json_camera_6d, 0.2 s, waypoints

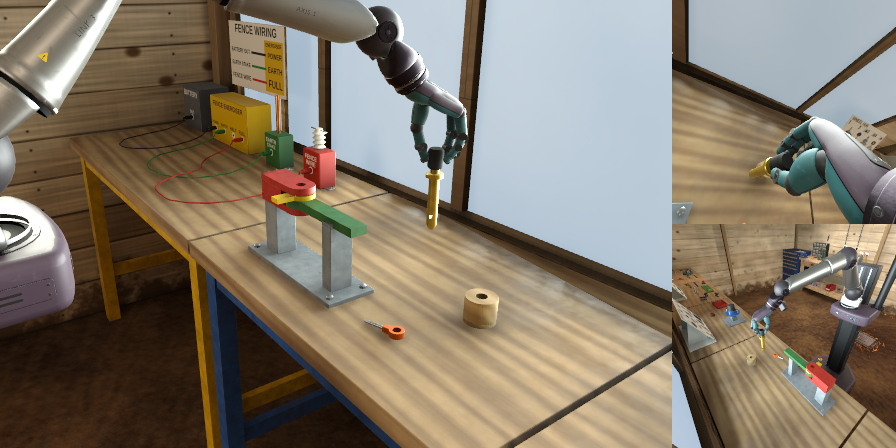R 174 -122 1051, 1 93 38, 97 -10 22, 20, tips 16 28 124, 21 62 126, 3 63 125, -13 56 122, -27 59 109. Base. Camera 1381, 0 -93 -38
{"arm": {"position": [0.174, -0.122, 1.051], "rotation": [-0.245, -0.365, 0.898, 0.970, -0.100, 0.224], "gripper": 0.020, "thumb": [0.016, 0.028, 0.124], "index": [0.021, 0.062, 0.126], "middle": [0.003, 0.063, 0.125], "ring": [-0.013, 0.056, 0.122], "little": [-0.027, 0.059, 0.109]}, "base": [0.000, 0.000, 0.000]}

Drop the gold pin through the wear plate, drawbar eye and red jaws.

{"arm": {"position": [0.118, -0.160, 1.074], "rotation": [-0.121, -0.364, 0.923, 0.993, -0.050, 0.110], "gripper": 0.005, "thumb": [0.017, 0.048, 0.118], "index": [0.020, 0.052, 0.122], "middle": [0.004, 0.053, 0.121], "ring": [-0.013, 0.056, 0.122], "little": [-0.027, 0.059, 0.109]}, "base": [0.000, 0.000, 0.000]}
